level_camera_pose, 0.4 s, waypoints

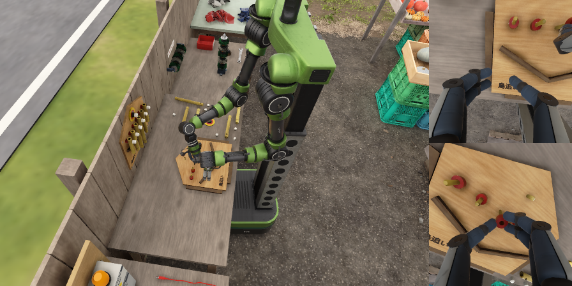R -66 1355 921, 0 100 5, -59 -4 81, 10, tips 0 -14 144, 12 13 146, -12 13 146. L 15 1313 794, -1 100 -6, 15 6 99, 29, tips 0 23 146, 12 -23 147, -12 -23 147. Base. Camera 2225, 3 79 61, 100 -4 0
R484839480500600505441496581010t500500500i500500500m500500500 L504828449499600494515506599029t500500500i500500500m500500500 B500500500

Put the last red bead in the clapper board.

R484846480500600505441496581000t500510496i500492497m500490496 L504828449499600494515506599030t500499500i500499500m500499500
